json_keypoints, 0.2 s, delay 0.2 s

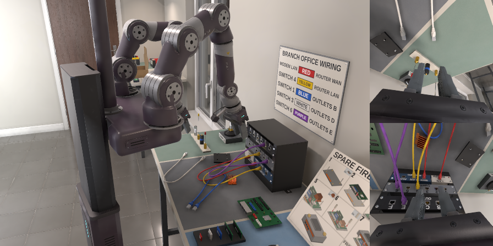R 449 -117 215, 37 0 -93, -3 100 -1, 32. L 353 195 143, 39 14 -91, -36 93 -1, 32. Base. Camera -321 -1008 735, 45 81 -38, 87 -50 -2
{"right": {"points": [405.6, -117.6, 326.9, 450.3, -142.9, 215.4, 448.5, -91.2, 215.0]}, "left": {"points": [306.1, 177.5, 252.4, 343.8, 219.1, 143.2, 362.4, 170.6, 143.5]}, "base": [0.0, 0.0, 0.000]}

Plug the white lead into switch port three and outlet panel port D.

{"right": {"points": [402.2, -59.5, 263.7, 450.7, -70.5, 151.4, 434.1, -21.4, 151.4]}, "left": {"points": [290.9, 150.8, 223.5, 316.5, 196.3, 112.4, 343.3, 151.9, 112.5]}}
